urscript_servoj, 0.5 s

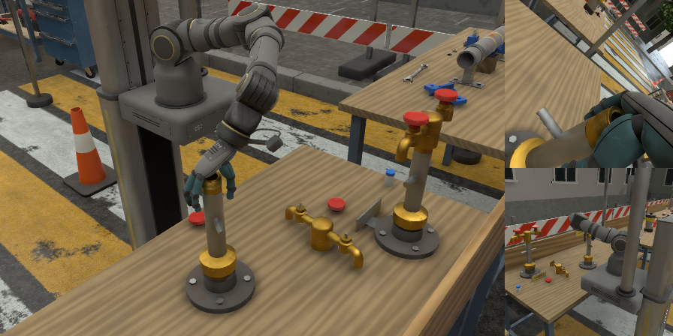R joints -18 73 -76 75 36 63 66, 493 -288 230, -1 0 -100, -33 -94 0, 55, tips 12 5 104, 18 73 105, 4 73 105. Torso joints 583. Base. Camera 1018 -743 727, -58 62 -53, 74 67 -3
servoj([-0.3141, 1.2802, -1.3332, 1.3158, 0.6314, 1.1034, 1.1533])
rq_move(80)
set_thumb([0.012, 0.005, 0.104])
set_index([0.018, 0.073, 0.105])
set_middle([0.004, 0.073, 0.105])
set_torso([0.583])
set_base([0.000, 0.000, 0.0000])

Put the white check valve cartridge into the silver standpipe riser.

servoj([-0.3174, 1.2375, -1.3606, 1.3036, 0.6061, 1.1442, 1.1366])
rq_move(78)
